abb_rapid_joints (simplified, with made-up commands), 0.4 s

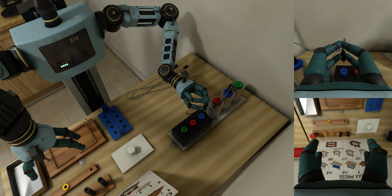R joints 129 27 -116 67 -56 98 125, 539 -185 316, 0 0 -100, 0 100 0, 112, tips 19 -66 131, 19 66 131, -19 66 131, -19 -66 131. L joints 50 75 -77 117 143 50 24, 595 329 163, 100 6 0, 6 -100 0, 0, tips 18 1 129, 19 -7 131, -19 -10 129, -19 11 130. Torso joints 697. Base. Camera 834 -44 776, -53 27 -81, 56 82 -9
T_ROB_R: MoveAbsJ [129.1,26.6,-115.8,66.7,-56.2,98.3,124.7], v10, fine, tool0;
T_ROB_R: g_MoveTo 111.7;
T_ROB_R: Set_thumb [18.6,-65.8,131.2];
T_ROB_R: Set_index [18.6,65.7,131.2];
T_ROB_R: Set_middle [-18.6,65.7,131.2];
T_ROB_R: Set_ring [-18.6,-65.7,131.2];
T_ROB_L: MoveAbsJ [50.3,75.3,-77.3,117.0,142.6,50.2,24.0], v10, fine, tool0;
T_ROB_L: g_MoveTo 0.0;
T_ROB_L: Set_thumb [18.2,0.8,128.9];
T_ROB_L: Set_index [18.6,-7.5,131.0];
T_ROB_L: Set_middle [-18.6,-10.0,129.5];
T_ROB_L: Set_ring [-18.6,11.4,129.8];
Set_torso [697.3];
Set_base [0.0,0.0,0.0];

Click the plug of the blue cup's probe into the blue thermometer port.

T_ROB_L: MoveAbsJ [48.0,72.6,-77.3,114.6,140.0,51.7,25.3], v50, fine, tool0;
T_ROB_L: g_MoveTo 0.1;
T_ROB_L: Set_thumb [18.2,-34.0,95.1];
T_ROB_L: Set_index [18.6,42.7,68.4];
T_ROB_L: Set_middle [-18.6,38.0,75.5];
T_ROB_L: Set_ring [-18.6,-37.5,74.5];
Set_base [0.0,-0.1,0.0];
